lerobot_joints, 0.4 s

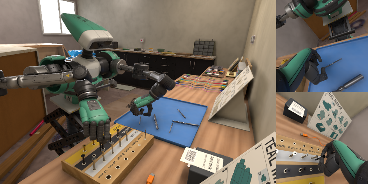R joints 143 81 -117 116 60 -78 60, 550 -404 106, 5 -12 -99, 90 -42 10, 0, tips 18 36 106, 19 52 108, 6 44 67, -10 41 59, -21 41 53. L joints 104 -5 -82 41 119 -108 -99, 514 -69 44, -5 6 -100, 90 43 -2, 11, tips 18 -28 106, 17 -66 108, 6 -43 74, -10 -40 66, -21 -39 60. Torso joints 135. Base. Camera 862 -737 426, -46 83 -32, 87 49 4
{"right_j1.pos": 143.0, "right_j2.pos": 81.4, "right_j3.pos": -117.4, "right_j4.pos": 115.9, "right_j5.pos": 59.8, "right_j6.pos": -77.7, "right_j7.pos": 59.5, "right_grip.pos": 0, "right_thumb_x.pos": 17.8, "right_thumb_y.pos": 35.8, "right_thumb_z.pos": 106.0, "right_index_x.pos": 19.3, "right_index_y.pos": 52.4, "right_index_z.pos": 108.1, "right_middle_x.pos": 6.2, "right_middle_y.pos": 43.6, "right_middle_z.pos": 66.7, "right_ring_x.pos": -9.7, "right_ring_y.pos": 40.9, "right_ring_z.pos": 59.4, "right_little_x.pos": -21.3, "right_little_y.pos": 40.8, "right_little_z.pos": 53.5, "left_j1.pos": 104.1, "left_j2.pos": -5.0, "left_j3.pos": -81.6, "left_j4.pos": 41.5, "left_j5.pos": 118.9, "left_j6.pos": -108.2, "left_j7.pos": -99.5, "left_grip.pos": 12, "left_thumb_x.pos": 17.5, "left_thumb_y.pos": -28.1, "left_thumb_z.pos": 106.1, "left_index_x.pos": 17.3, "left_index_y.pos": -65.5, "left_index_z.pos": 108.2, "left_middle_x.pos": 5.8, "left_middle_y.pos": -43.5, "left_middle_z.pos": 74.3, "left_ring_x.pos": -9.6, "left_ring_y.pos": -39.9, "left_ring_z.pos": 65.7, "left_little_x.pos": -21.4, "left_little_y.pos": -38.6, "left_little_z.pos": 59.7, "t1.pos": 135.4, "forward.pos": 0.0, "left.pos": 0.0, "turn_left.pos": 0.0}

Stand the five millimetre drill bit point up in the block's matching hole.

{"right_j1.pos": 142.7, "right_j2.pos": 81.6, "right_j3.pos": -117.6, "right_j4.pos": 116.2, "right_j5.pos": 59.3, "right_j6.pos": -77.3, "right_j7.pos": 60.0, "right_grip.pos": 0, "right_thumb_x.pos": 18.3, "right_thumb_y.pos": 39.2, "right_thumb_z.pos": 104.5, "right_index_x.pos": 19.9, "right_index_y.pos": 49.1, "right_index_z.pos": 106.3, "right_middle_x.pos": 6.2, "right_middle_y.pos": 43.6, "right_middle_z.pos": 66.6, "right_ring_x.pos": -9.8, "right_ring_y.pos": 41.0, "right_ring_z.pos": 59.3, "right_little_x.pos": -20.9, "right_little_y.pos": 40.8, "right_little_z.pos": 53.3, "left_j1.pos": 105.1, "left_j2.pos": -5.3, "left_j3.pos": -83.9, "left_j4.pos": 41.9, "left_j5.pos": 120.3, "left_j6.pos": -107.2, "left_j7.pos": -100.8, "left_grip.pos": 12, "left_thumb_x.pos": 17.5, "left_thumb_y.pos": -27.6, "left_thumb_z.pos": 106.7, "left_index_x.pos": 17.2, "left_index_y.pos": -65.5, "left_index_z.pos": 108.2, "left_middle_x.pos": 5.7, "left_middle_y.pos": -43.6, "left_middle_z.pos": 74.5, "left_ring_x.pos": -9.7, "left_ring_y.pos": -39.9, "left_ring_z.pos": 65.7, "left_little_x.pos": -20.9, "left_little_y.pos": -38.9, "left_little_z.pos": 59.5, "t1.pos": 135.1, "forward.pos": 0.0, "left.pos": 0.0, "turn_left.pos": 0.0}
